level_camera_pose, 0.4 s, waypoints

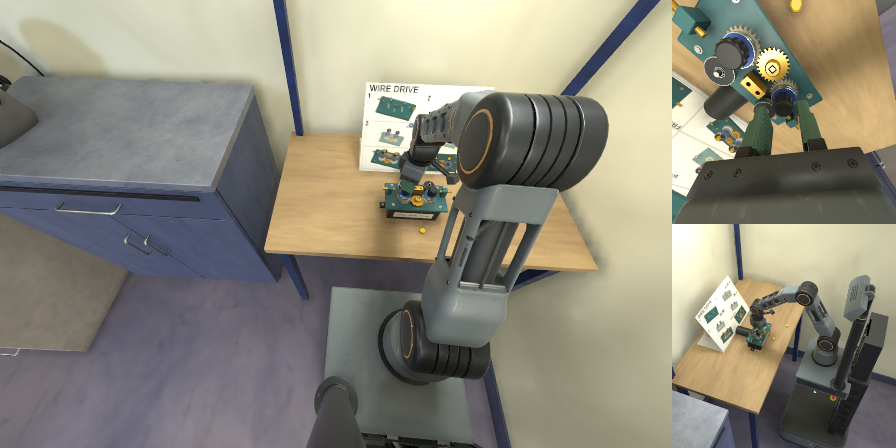R 225 561 472, 2 100 0, -52 0 -85, 33. Base. Head 5 60. Camera 716, 0 86 51, 100 0 0
R556640368502600500448500415033 B500500500 E500500

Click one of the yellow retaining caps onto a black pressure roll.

R559638365506600500490500400033
